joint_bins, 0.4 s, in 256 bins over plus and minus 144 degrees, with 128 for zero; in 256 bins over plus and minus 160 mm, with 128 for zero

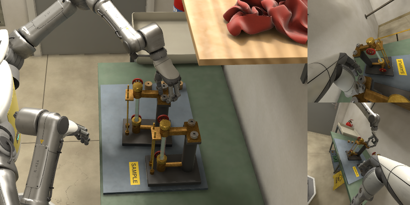R joints 43 89 15 132 -63 93 -153, 313 -260 298, 0 0 -100, 79 61 0, 104, tips 9 -10 133, 25 112 135, 7 113 135, -11 113 131. L joints 118 49 -97 95 114 -44 12, 678 -1 257, 0 1 -100, -58 81 0, 33, tips 15 -27 134, 25 -76 136, 7 -76 136, -11 -44 70. Torso joints 630. Base. Camera 385 -1311 1472, 14 72 -68, 99 -14 5

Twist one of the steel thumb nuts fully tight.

128 128 128 128 128 128 128 255 128 128 128 128 128 128 128 128 128 128 128 128 129 128 126 129 126 129 133 88 128 130 128 128 128 128 128 128 128 128 128 128 128 128 128 128
